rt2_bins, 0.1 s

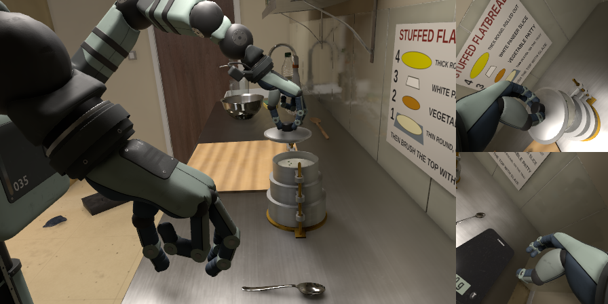R 474 -268 233, 0 0 -100, 100 0 0, 34, tips 12 16 105, 20 62 105, 6 63 105, -8 34 55. L 595 183 222, 0 0 -100, -100 2 0, 17, tips 13 -25 104, 20 -54 105, 6 -54 105, -8 -35 47. Base. Camera 549 -501 418, -12 93 -35, 99 9 -9

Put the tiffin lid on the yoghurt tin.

0 128 128 128 128 128 128 150 128 128 128 128 128 128 128 128 128 128 128 128 130 127 122 128 128 128 249 128 128 128 128 128 128 128 128 128 128 128 128 128 128 128
